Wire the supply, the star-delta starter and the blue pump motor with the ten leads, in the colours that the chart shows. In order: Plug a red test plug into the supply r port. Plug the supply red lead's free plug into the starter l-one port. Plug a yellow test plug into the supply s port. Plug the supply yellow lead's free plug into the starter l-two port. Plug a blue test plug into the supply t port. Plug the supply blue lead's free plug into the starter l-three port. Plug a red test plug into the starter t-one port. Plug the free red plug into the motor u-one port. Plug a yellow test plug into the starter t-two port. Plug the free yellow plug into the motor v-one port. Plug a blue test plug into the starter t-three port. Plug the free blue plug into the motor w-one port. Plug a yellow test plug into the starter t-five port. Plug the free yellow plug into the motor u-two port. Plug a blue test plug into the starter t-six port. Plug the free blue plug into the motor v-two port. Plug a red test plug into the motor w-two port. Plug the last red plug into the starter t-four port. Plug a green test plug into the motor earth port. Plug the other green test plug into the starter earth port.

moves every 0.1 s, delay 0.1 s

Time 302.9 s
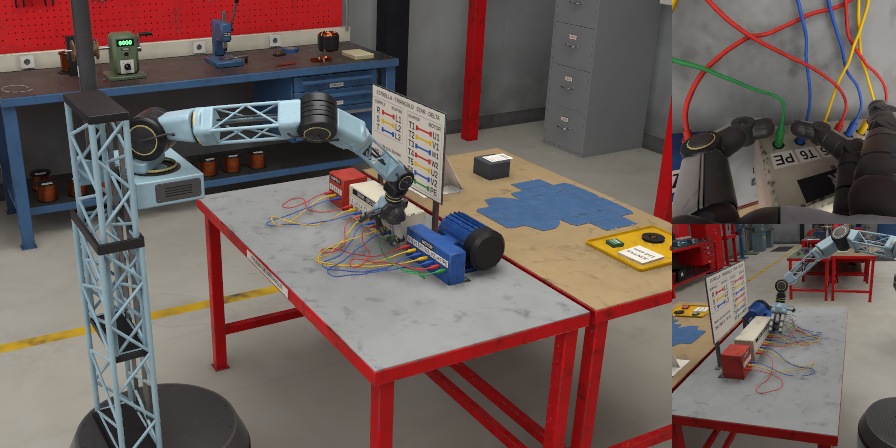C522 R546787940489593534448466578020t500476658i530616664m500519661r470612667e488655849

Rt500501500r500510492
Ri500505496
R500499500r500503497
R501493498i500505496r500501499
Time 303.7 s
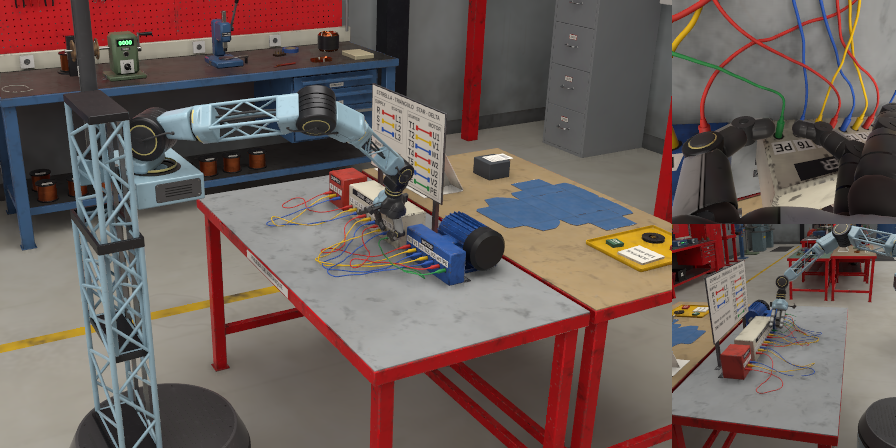C522 R546780937490595531447469579020t500477658i530623659m500520661r470623659e487650848

R484471493483498497500r500502498
R487477496485499497500
R491485497489499498500
R496494497494500500500
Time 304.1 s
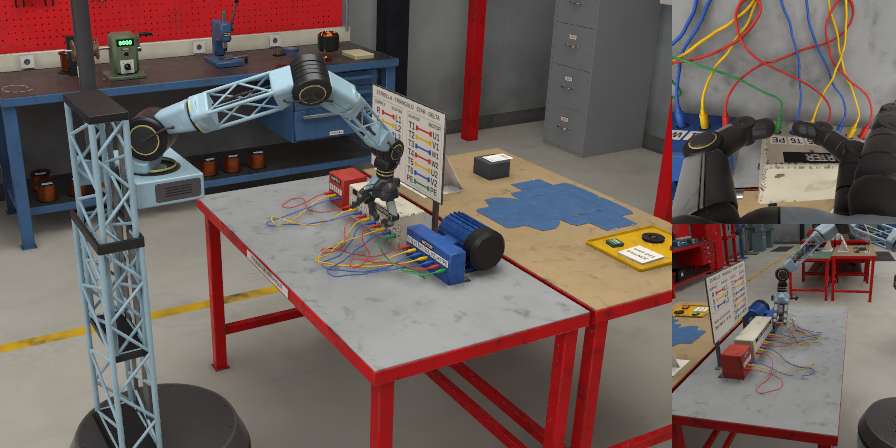C522 R540769934494599512444487582020t500477658i530623659m500520661r470625656e483630859

R499498499i500503497
hold
hold
hold
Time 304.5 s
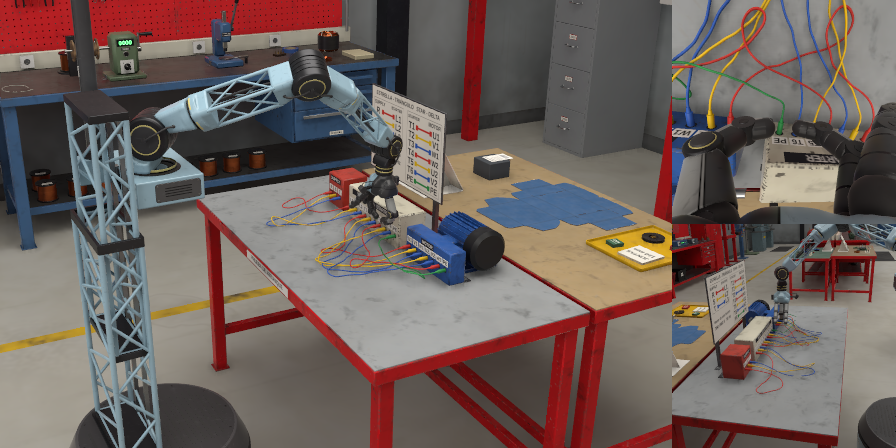C522 R540768933494599508444490582020t500477658i530623659m500520661r470625656e482627862

hold
R496497498t500497500m500503500
R491492496t500494500m500507500
R484485493499500499500t500490500m500510499
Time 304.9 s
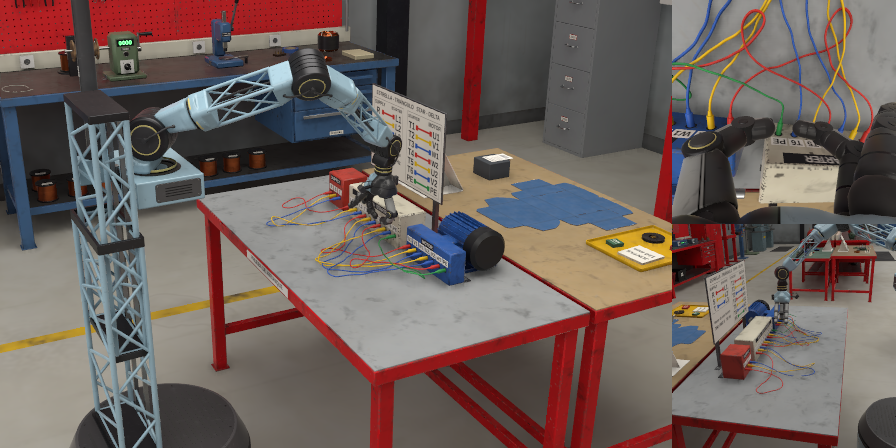C522 R538767933494599508444490582023t500476658i530622659m500522661r470625656e482627862

R479479490t500489500m500511499
R475476488499500499500t500488505m500511505e485469488
R474474486t500488510m500512510
R473474487499500500500t500488514m500510513
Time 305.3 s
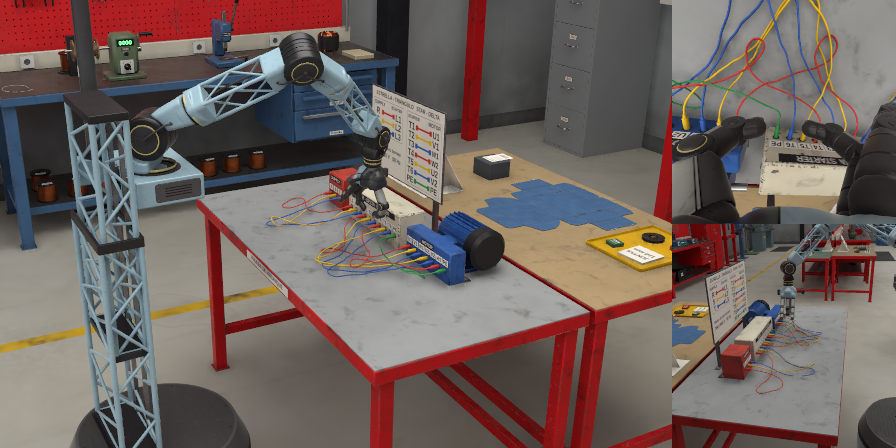C522 R529758928496600507444492582048t500464660i530622659m500535663r470625656e477615859

R473474487t500488513m500509512
R473474487498500501500t500488509m500510508
R474474486t500489504m500511504
R475475487499500500500t500489501m500511502
